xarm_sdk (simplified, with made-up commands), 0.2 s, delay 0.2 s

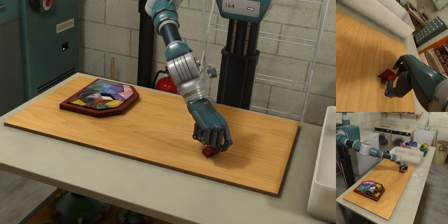R 680 112 26, 0 0 -100, 38 93 0, 24, tips 16 19 106, 16 74 108, 6 43 74, -10 41 66, -22 39 60. Base. Camera 1771 382 656, -85 -31 -43, -37 93 7
arm.set_servo_cartesian([680.2, 112.2, 26.2, 179.9, 0.3, 157.9])
arm.set_gripper_position(214)
arm.move_thumb(16.1, 19.5, 106.3)
arm.move_index(16.3, 74.2, 107.8)
arm.move_middle(6.5, 43.2, 74.3)
arm.move_ring(-9.9, 40.7, 66.2)
arm.move_little(-21.7, 38.9, 59.9)
base.move(0.0, 0.0, 0.0)

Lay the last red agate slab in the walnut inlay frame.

arm.set_servo_cartesian([678.8, 113.5, 13.3, 180.0, -0.1, 158.0])
arm.set_gripper_position(217)
arm.move_thumb(16.0, 19.4, 106.2)
arm.move_index(17.1, 74.5, 107.6)
arm.move_middle(6.5, 43.2, 73.5)
arm.move_ring(-9.9, 40.7, 65.8)
arm.move_little(-21.4, 38.9, 59.3)
base.move(0.1, 0.0, 0.0)
